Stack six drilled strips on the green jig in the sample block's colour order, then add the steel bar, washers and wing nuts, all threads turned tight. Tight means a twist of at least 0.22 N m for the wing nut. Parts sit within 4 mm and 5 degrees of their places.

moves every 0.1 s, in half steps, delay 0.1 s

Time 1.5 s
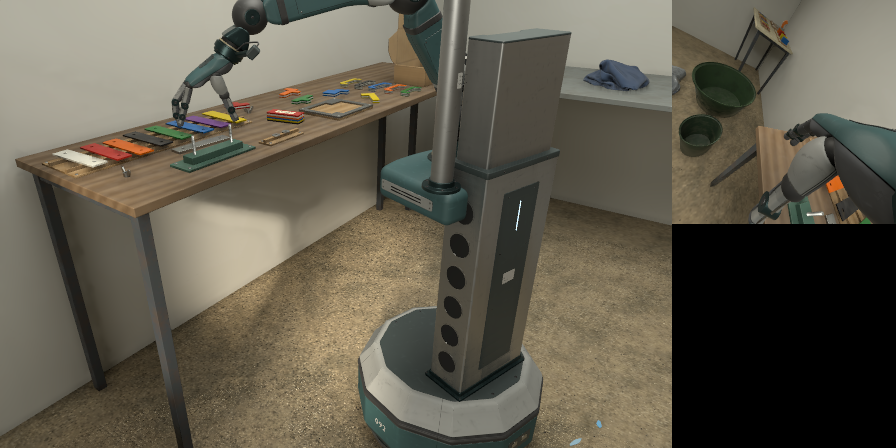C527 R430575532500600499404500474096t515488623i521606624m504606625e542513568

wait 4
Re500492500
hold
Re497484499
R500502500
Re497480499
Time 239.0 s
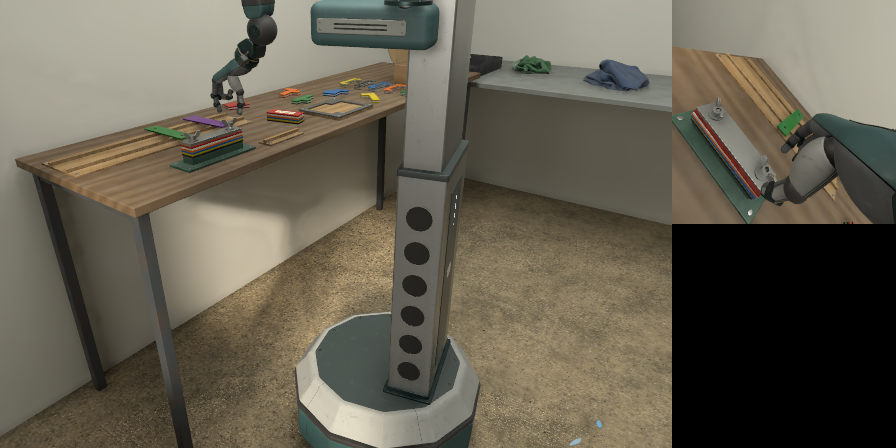C527 R428588602500600500409500541031t515515624i515578626m506543574e457447593

hold
Rt500498500i500499500
Rt501504499i501493499m500500499
Rt500502500i500499500m500500501
Rt500505499i500495499m500501500
Rt500501500i500502500m500500501
Ri500502500
hold
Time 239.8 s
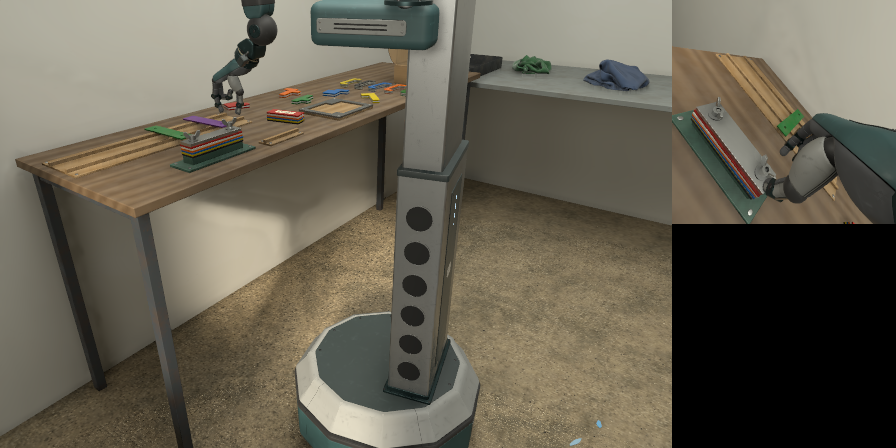C527 R428588602500600500409500541026t515518624i515575625m506543574e457447593

hold
R498508500
R496516500
R496522500
R498524500
R500524500
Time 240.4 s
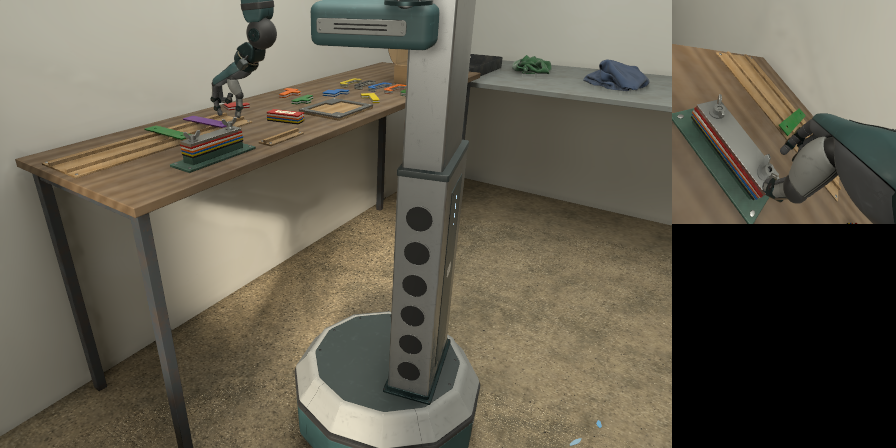C527 R427591602500600500409500541027t515518624i515576625m506543575e455451594

R500522500
R500514500
hold
hold
hold
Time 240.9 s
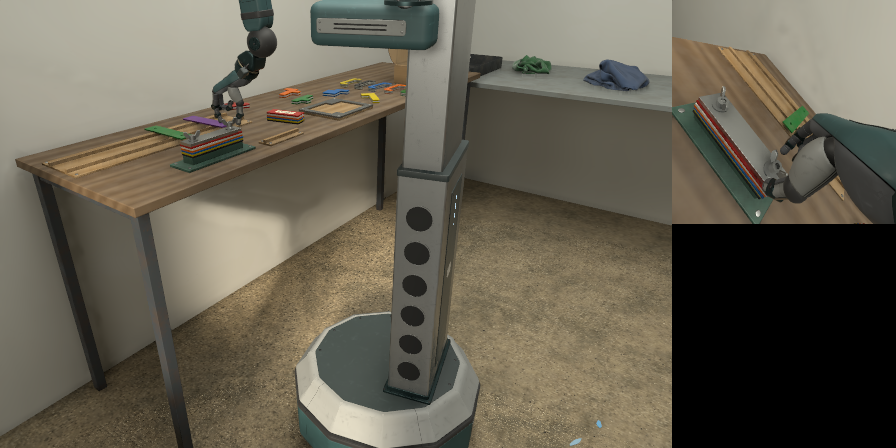C527 R427595602499600500409500541027t515518624i515576625m506543575e453454595

R502500500
R504500498
R508500497
R508498497
R514500505500502500500
R521500513500506500500
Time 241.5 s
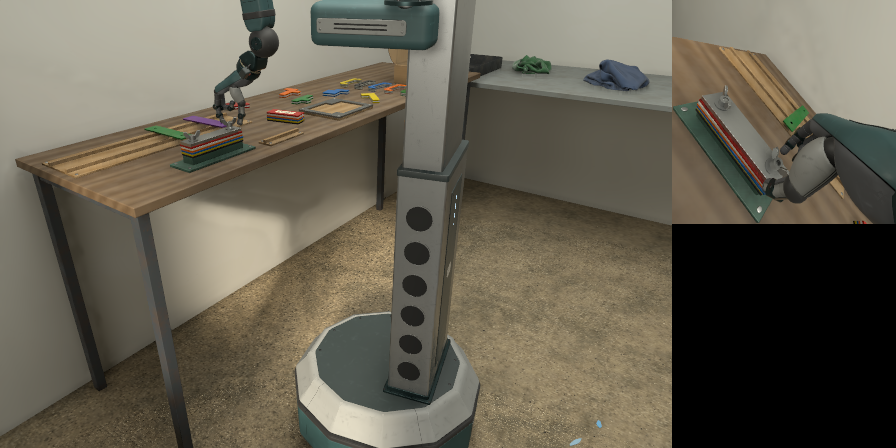C527 R429595602499600500409499541027t515518624i515576625m506543575e454454595

R537500510500506500500
R550500499500506500500
R542500477500498500500
R521500455500490500500
R491502453500486498500i501496500
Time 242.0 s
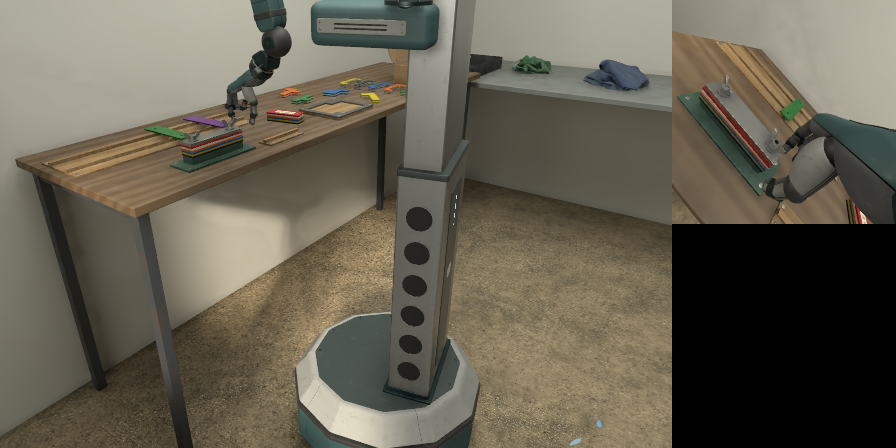C527 R437595602499600500410499544028t515518624i515580626m506543575e454455597

R462502463500486500500i501495500
R448500493500492500500i502495500
R448500523500502500500t500499500
R475500544500510500500
R509502549500514500500i500504500
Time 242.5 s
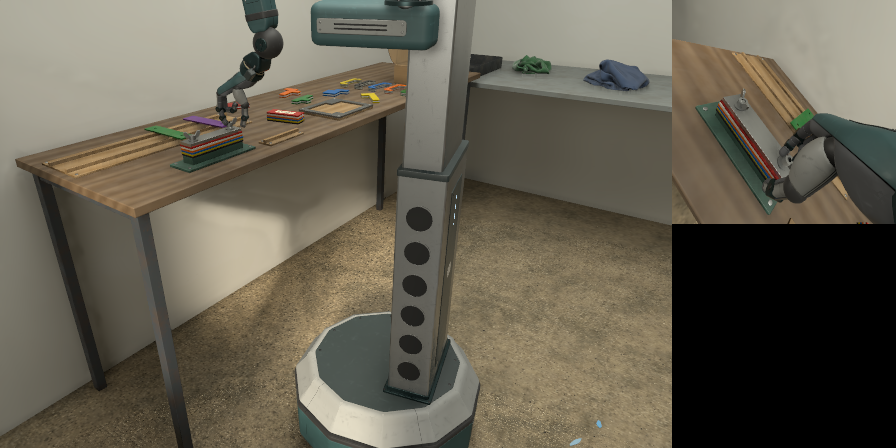C527 R429595598499600500408499539025t515518624i516571625m506543575e453454594

R538500529500512500500i499505500
R556500502
R546502473500498500500
R523502453500490498500i499497500
R491502455500486498500i500495500
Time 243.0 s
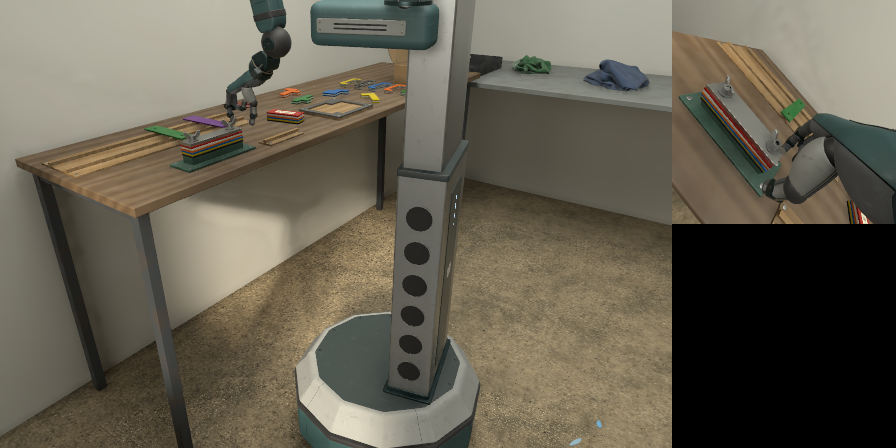C527 R438595600499600500410499543030t515517624i514581625m506543575e453455596

R458502465500486500500i502494500
R446502494500494500500
R452500525500502500500
R481500545500510500500i501502500
R515500549500514500500
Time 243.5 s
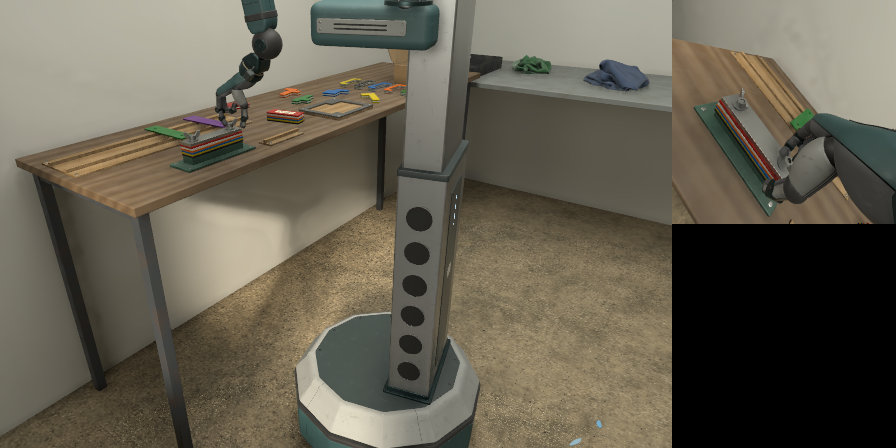C527 R429595599499600500408499539026t515517624i515572625m506543575e453455594

R542500527500512500500i500504501
R556500498
R544502469500496500500i499500500
R519502451500488498500
R485502455500486498500i500494499
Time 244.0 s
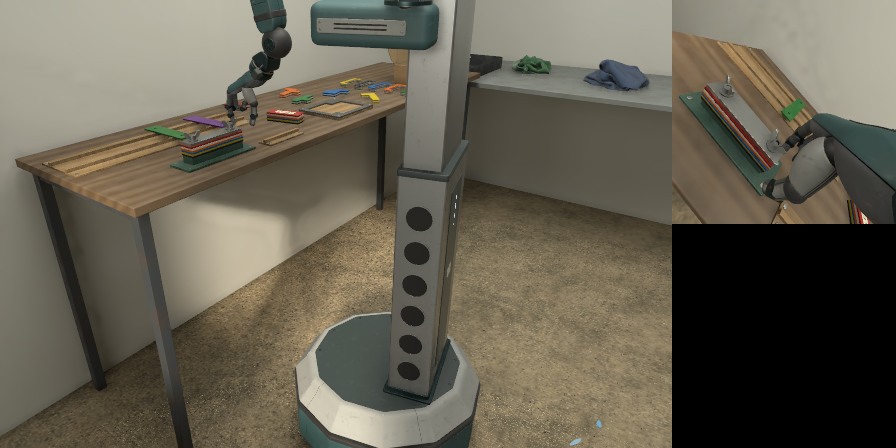C527 R438595600499600500410499543030t515517624i514581626m506543575e453456596

R456502469500488500500i502495500
R448502499i502497500
R456502529500502500500
R485500545500510500500
R517500543498514500500i500503501
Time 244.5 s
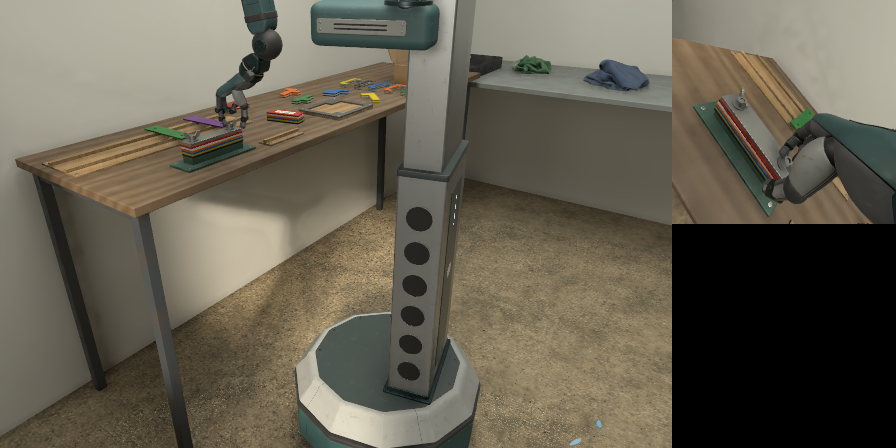C527 R429596599499600500408499539026t515517624i516573625m506543575e453455594

R534500526500512500500i499504501
R534500508
R524500500
Ri499498499
Ri499497499
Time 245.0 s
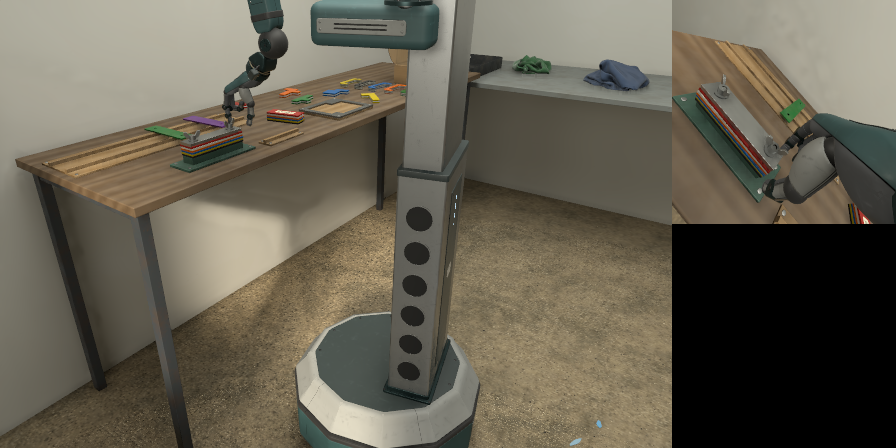C527 R435596603499600500410499545029t515517624i515580626m506543575e454455598

Ri499496499
Ri500495499
R506500496
R519502485i500495500
R526502474500496500500i500495500
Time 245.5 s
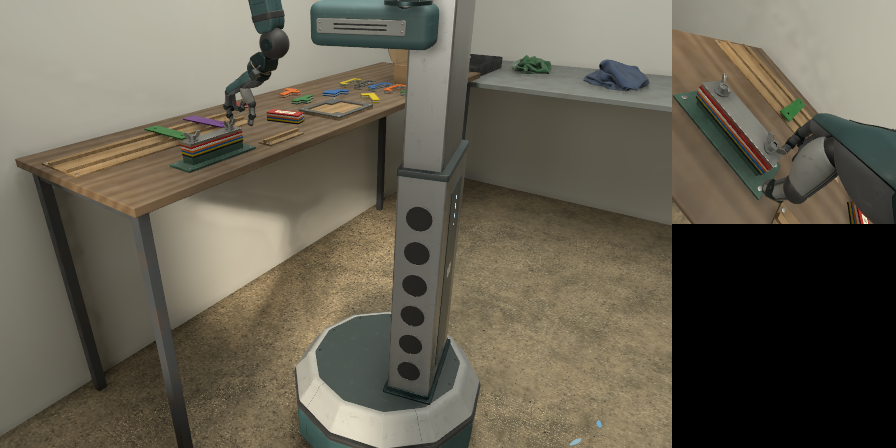C527 R436596603499600500411499545029t515517624i515578625m506543575e454456598

R514500463500492500500i501494500
R497500460500488500500
R476500466500488500500i501495500
R461500479500490500500i501497500
R454500499
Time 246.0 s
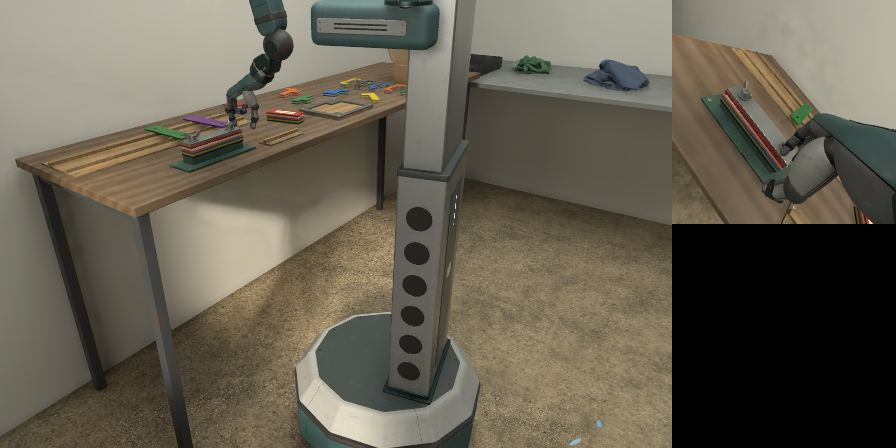C527 R437596596499600500408499538026t515517624i515573625m506543575e452456593

R459500515500500500500i501502500
R472500530500506500500i501504500
R487500539500508500500i500506500
R507500539500510500500i499506501
R526500532500512500500i499506501
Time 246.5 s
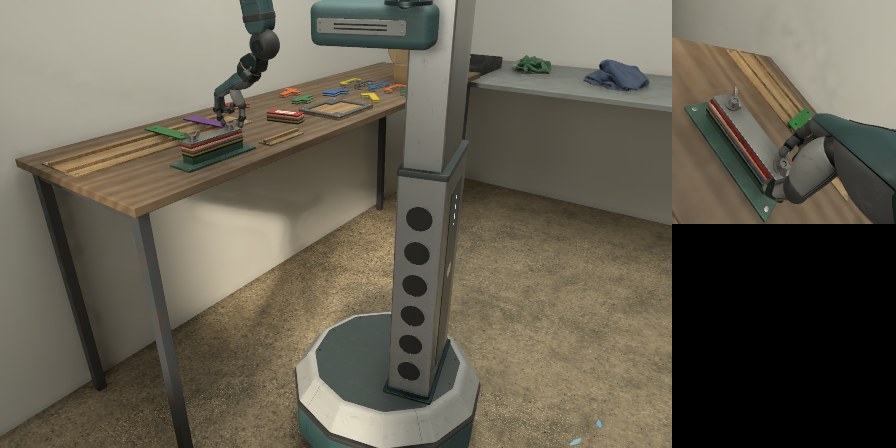C527 R429596601499600500408499540026t515517624i516572625m506543575e453455595

R539500519500510500500i499505501
R544500501i499502500
R537500484500500500500
R528500476500496498500i499497499
R514500475500494498500i499495499
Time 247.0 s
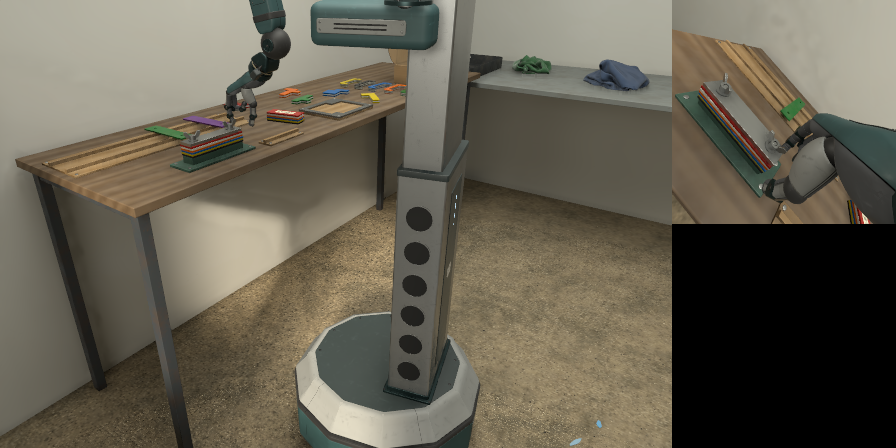C527 R437596602499600500410499544031t515517624i515582626m506543575e454456598

R505500480i500492500
R503500486i501490500
R503500490500498500500i503488500
Ri503486499
Ri503485499
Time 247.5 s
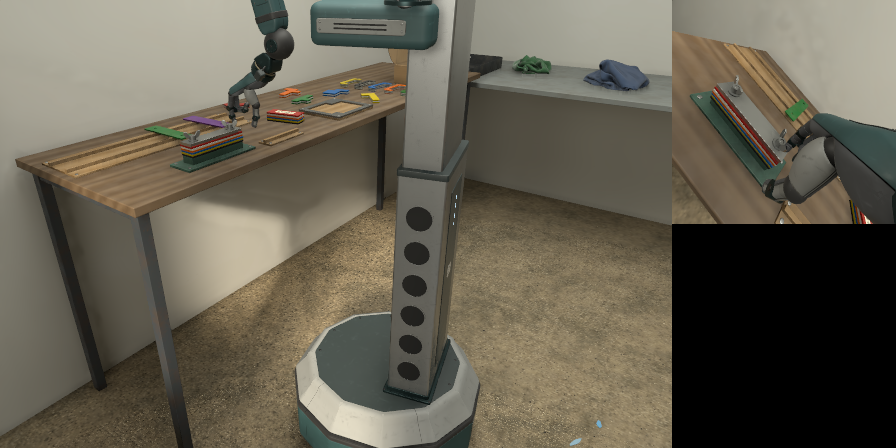C527 R438596600499600500410499543032t515517624i513583625m506543575e453456597

Ri504484499
Ri504484499
Ri504483499
Ri504483498
Ri504483498
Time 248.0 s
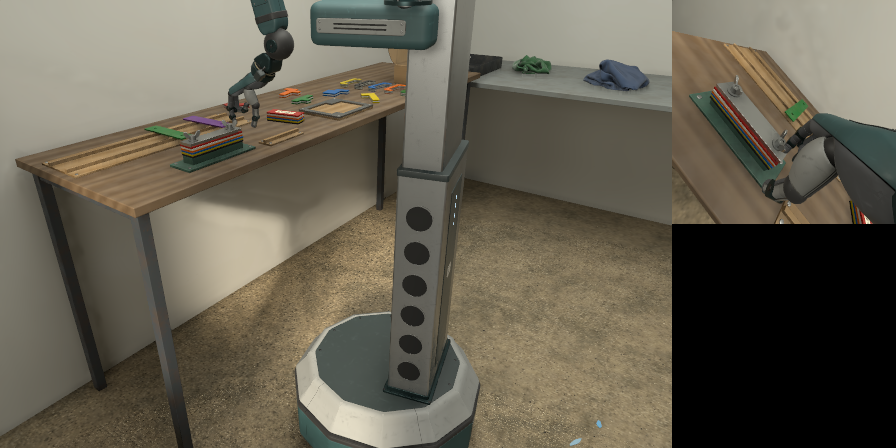C527 R438596600499600500410499543030t515517624i514580625m506543575e453456597

Ri504484498
hold
R503500490i503485498
R500500496500500498500i503486498
R500500504500502498500
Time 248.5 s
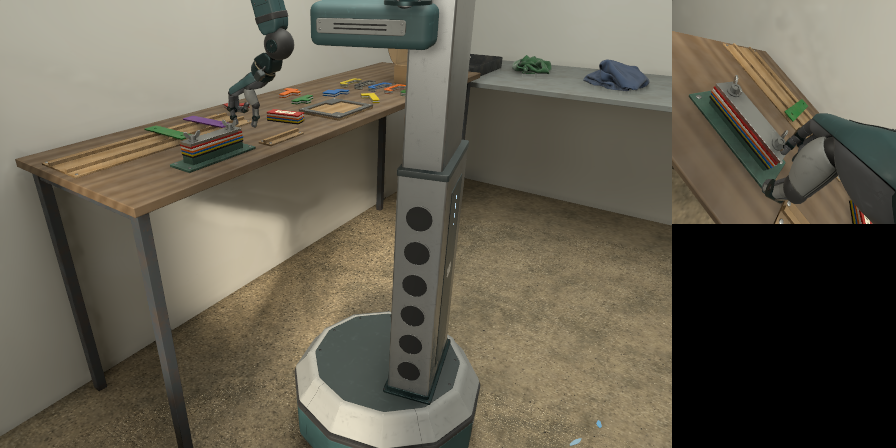C527 R438596600499600500410499543027t515517624i515575625m506543575e453456597

R502500506500502500500
R506500506500502500500i501495499
R504500506500502500500i500503500
Ri498510501
Ri498512502
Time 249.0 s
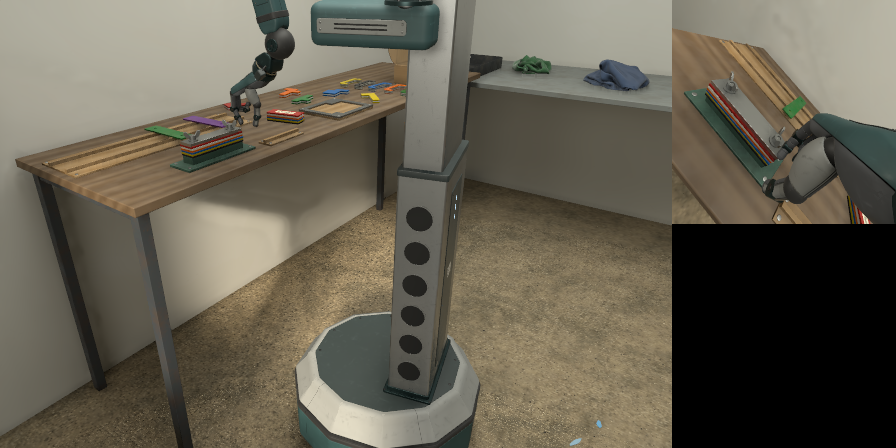C527 R439596601500600500411500545021t515517624i518564624m506543575e454456598

hold
R500500500i499505501
hold
R500500498
R500500496500498500500
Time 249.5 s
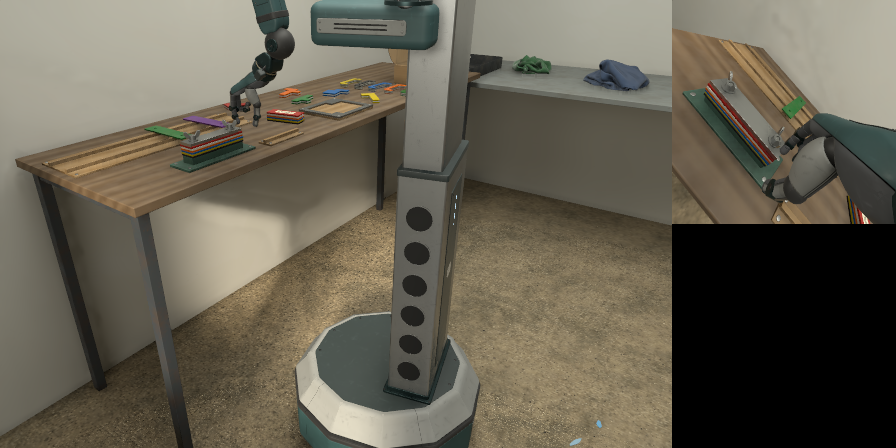C527 R439596602500600500411500545028t515517624i515576626m506543575e454456598

R499500492
R499500490500498500500
R497500486500496500500
R495500482500494500500
R493500478500494500500
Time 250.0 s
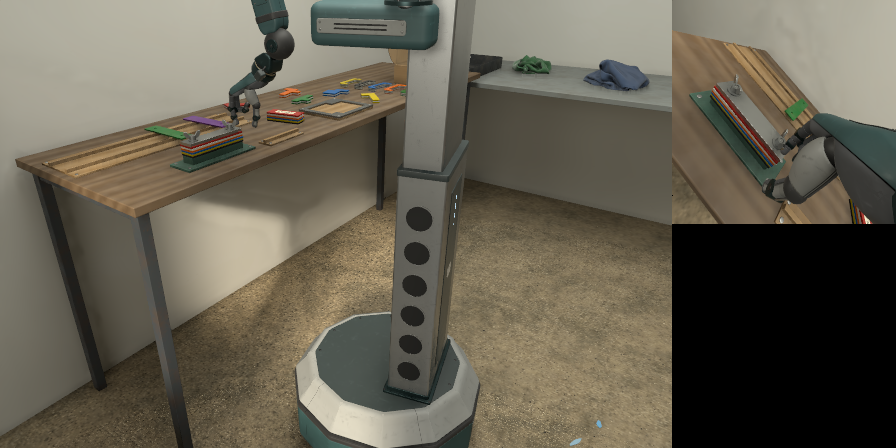C527 R438596599500600500410500543028t515517624i514577626m506543575e453456597

R491500477500494500500
R489500479500494500500i502498500
R489500481i503498500
hold
Ri503498500
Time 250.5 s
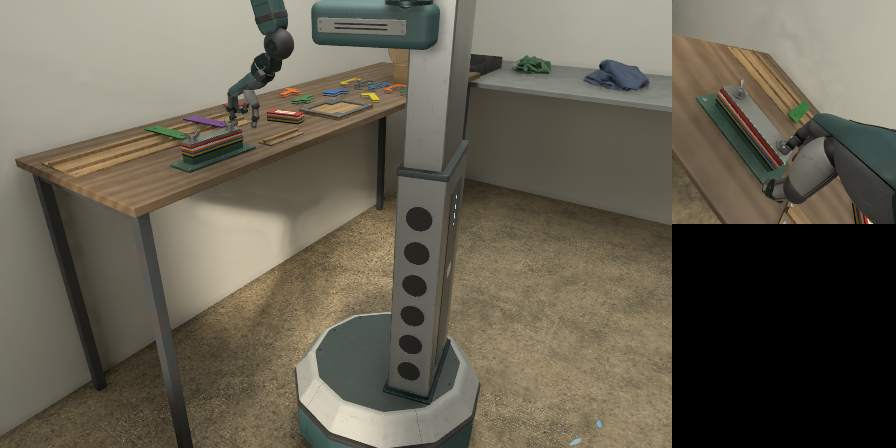C527 R438596598499600499409499541028t515517624i513576625m506543575e453456595

Ri504498500
R491502483502494498500
R487502479502492498500
R483500477
R481500477502492500500i505499500
R479500477502492500500
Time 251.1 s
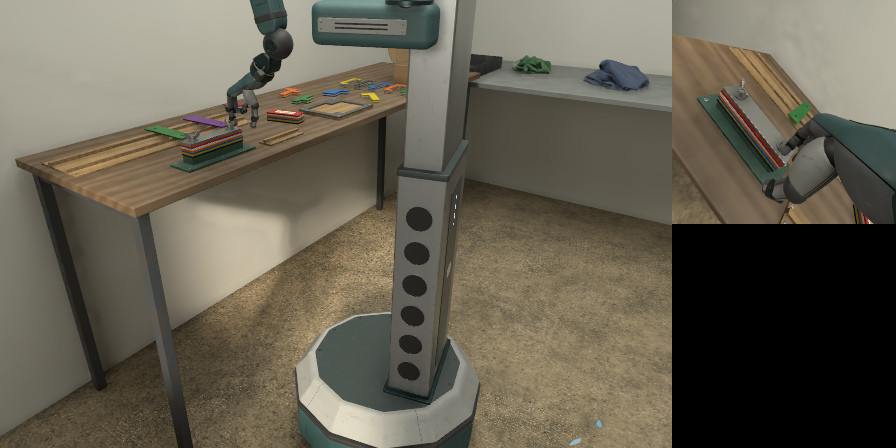C527 R437596597499600499409500541027t515517624i514575625m506543575e452456595

hold
R481500477
Ri506502501
Ri506503501
hold
R477502476i507504501
R475502476502490500500
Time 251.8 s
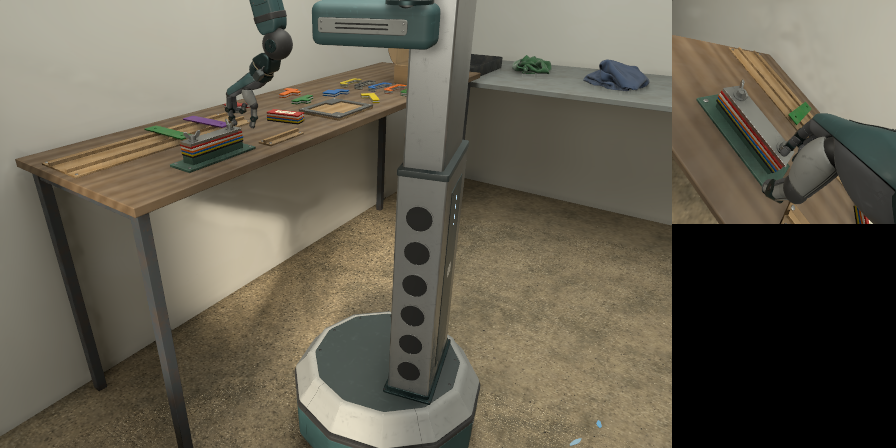C527 R437596597499600499409500540026t515517624i514573625m506543574e452456594

Ri507506502
Ri507507502
Ri508508502
R494502494500500500500t500502501
Rt500502500
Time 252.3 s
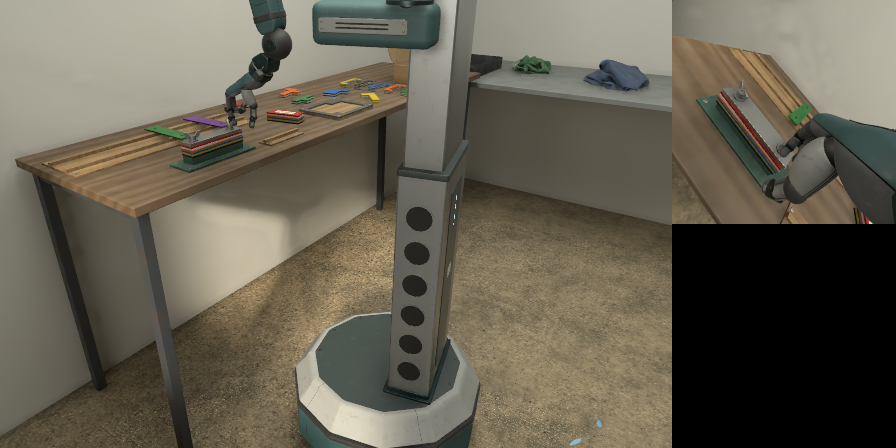C527 R437596598499600500408499540026t515517624i515572625m506543574e453456595

Ri506509501
R491502489
hold
Rt500498500i505511501
R493500491500496500500
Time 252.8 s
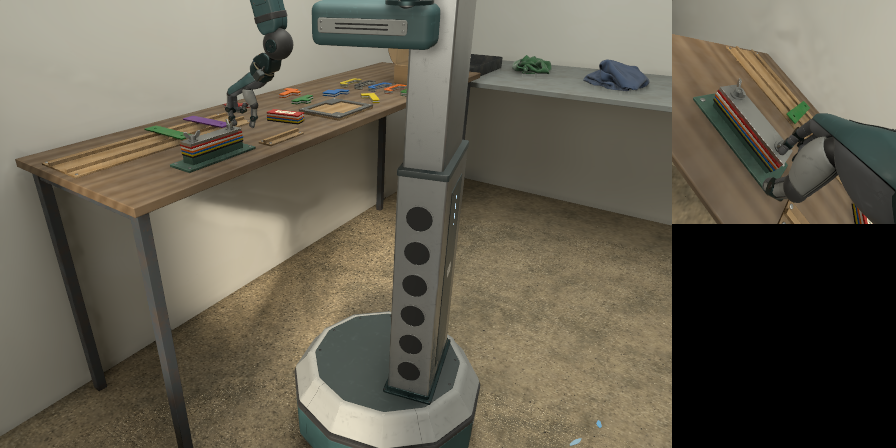C527 R437596598499600500409499542024t515519624i518573626m506543575e453456595

R494494494500498500500i504512500
R493478491i503511500
R491454491500496500500t500492500i503518499
R490420493502494500500t500490500i502523498
R494402494i499515498
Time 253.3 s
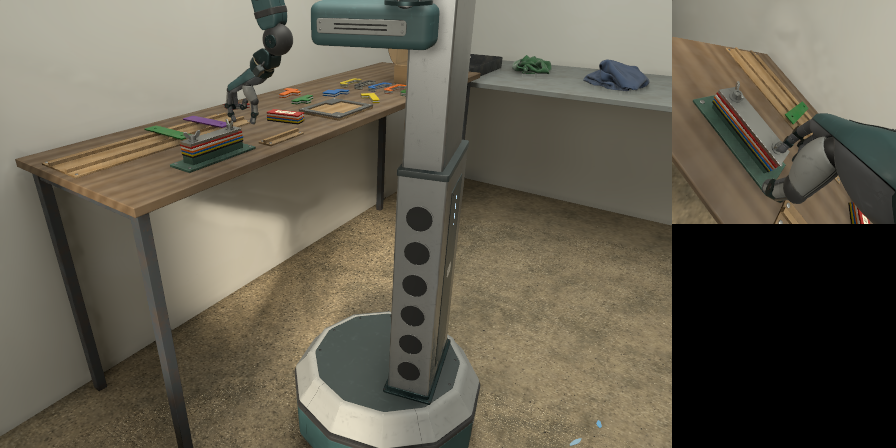C527 R437589598500600500409500541036t515514624i521586626m506543575e457446593

R498406496500498498500t500495500i496499500
R500420498i495492501
R498442498i496492501
R498464498
Ri499498500
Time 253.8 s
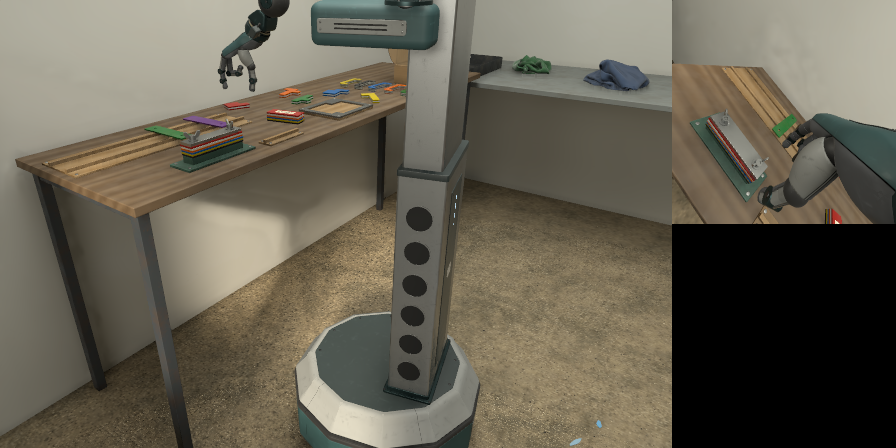C527 R437569597500600500408500540044t515507624i516588625m506543575e471428586

hold
R498500500500498500500
hold
hold
hold
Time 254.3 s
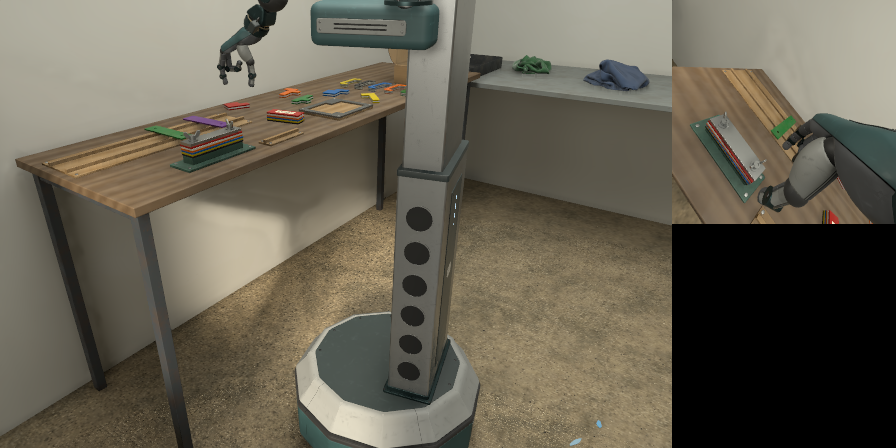C527 R436568597501600500408500539043t515507624i515587625m506543575e471427586

hold
hold
hold
hold
R500500500500500500500
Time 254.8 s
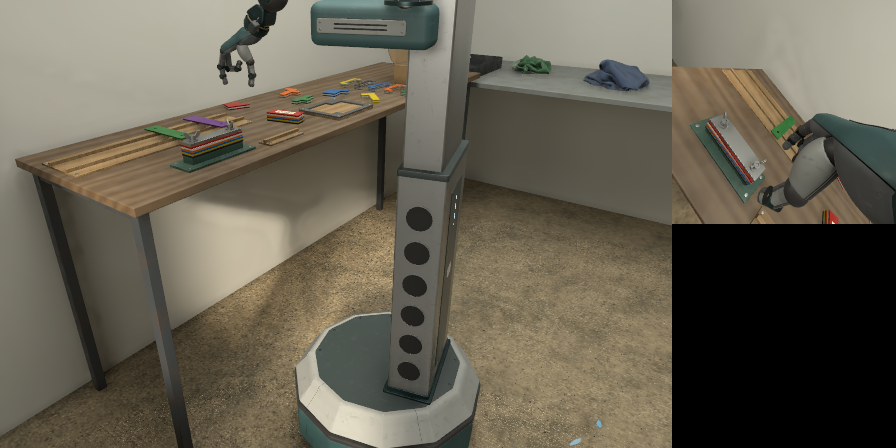C527 R436568597501600500408500539043t515507624i515587625m506543575e471427586

hold
hold
hold
hold
hold
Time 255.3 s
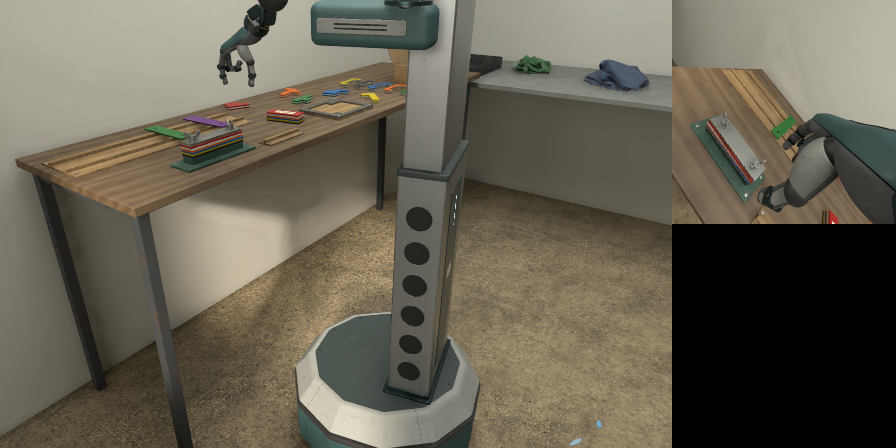C527 R436568597501600500408500539043t515507624i515587625m506543575e471427586

done
